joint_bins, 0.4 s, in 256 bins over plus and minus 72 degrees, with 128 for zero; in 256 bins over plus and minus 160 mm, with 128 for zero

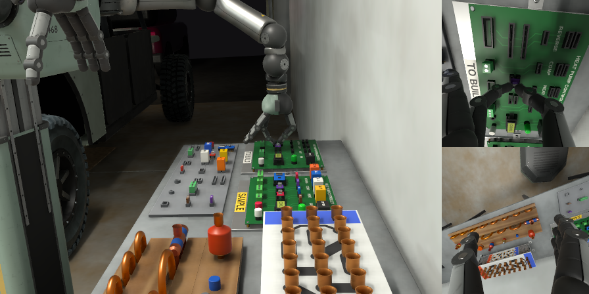R joints 160 58 -143 123 -84 32 51, 405 -359 373, 0 0 -100, 0 100 0, 126, tips 0 -75 145, 23 74 147, 0 74 147, -23 74 147. L joints 91 55 -119 84 -62 4 -44, 532 417 51, 0 0 -100, 96 28 0, 2, tips 0 8 140, 23 -96 135, 0 -12 145, -23 -97 134. Torso joints 759. Base. Camera 929 -998 448, -37 89 -27, 93 37 -6

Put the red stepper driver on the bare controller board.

129 129 128 129 128 128 128 255 128 128 128 128 128 128 128 128 128 128 128 128 130 130 129 132 126 127 129 75 128 132 129 128 125 126 128 123 129 128 126 127 129 128 128 128
